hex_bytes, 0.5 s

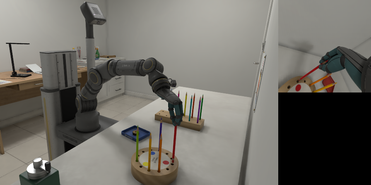R 126 271 594, 12 97 -22, 36 -25 -90, 0, tips 13 33 104, 20 46 105, 6 46 105. Base. Camera 1252, 1 28 96, 100 -3 0

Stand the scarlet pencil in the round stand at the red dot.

7F77D083A800800800FFF800800800800800800800800800800800800
